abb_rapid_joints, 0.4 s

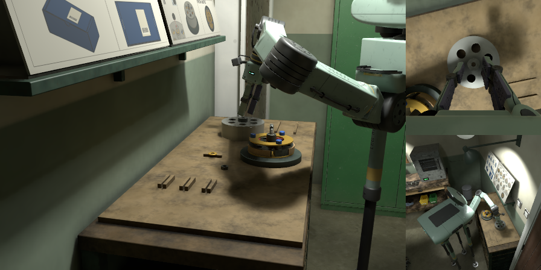R joints -22 109 63 130 74 90 -68, 479 -293 959, 21 -21 -96, -71 -70 0, 37. Torso joints 582. Camera 997 931 1244, -29 -92 -27, -95 30 -1
MoveAbsJ [-21.8,109.4,63.4,129.7,74.1,90.2,-68.3], vmax, fine, tool0;
g_MoveTo 37.4;
Set_torso [582.0];

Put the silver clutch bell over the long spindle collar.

MoveAbsJ [-15.3,110.7,67.8,116.9,62.3,98.4,-62.6], vmax, fine, tool0;
g_MoveTo 40.6;
